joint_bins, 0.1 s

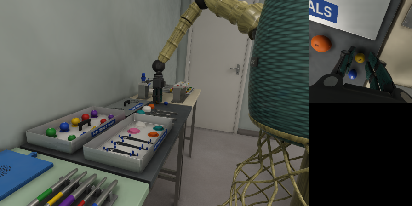R joints 137 46 -10 106 -55 -30 19, 592 -585 31, -1 0 -100, -15 -99 0, 40. Torso joints 704. Base. Camera 403 613 320, 17 -95 -25, -98 -18 4

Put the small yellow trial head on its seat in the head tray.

127 128 129 127 128 129 128 90 128 128 128 128
